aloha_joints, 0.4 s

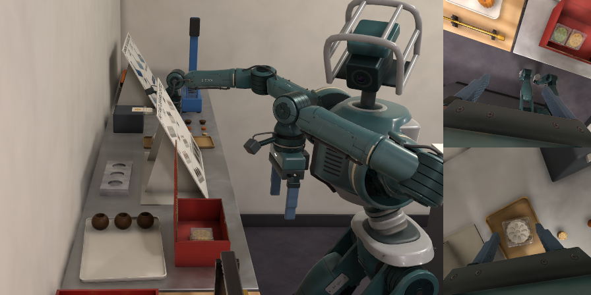R joints 112 68 -122 55 -76 71 0, 508 -624 918, 23 -6 -97, -27 -96 0, 75. L joints 149 68 -120 120 -60 102 49, 330 299 1076, 2 0 -100, 0 -100 0, 110. Torso joints 327. Base. Camera 697 1471 1633, -18 -92 -34, -98 18 5
[2.603, 1.189, -2.094, 2.098, -1.050, 1.775, 0.862, 1.00, 1.949, 1.183, -2.134, 0.956, -1.333, 1.238, -0.001, 0.68, 0.327, 0.000, 0.000, 0.000]

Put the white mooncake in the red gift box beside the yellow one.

[2.603, 1.189, -2.094, 2.098, -1.051, 1.774, 0.862, 1.00, 1.917, 1.184, -2.132, 0.953, -1.324, 1.211, -0.007, 0.21, 0.327, 0.000, 0.000, 0.000]
